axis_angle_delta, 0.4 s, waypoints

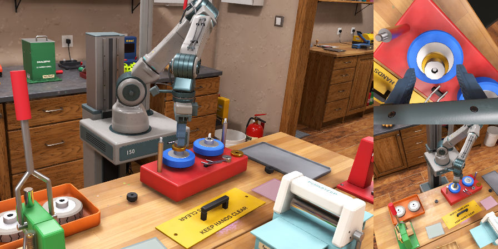R 440 -58 152, 0 -1 -100, -82 57 0, 60. Base. Camera 1319 -788 599, -72 61 -33, 63 77 7

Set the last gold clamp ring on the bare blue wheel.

position: 0.6 3.0 1.6; rotation: 0.00 0.00 1.00 15.2
base: 0.0 0.0 0.0
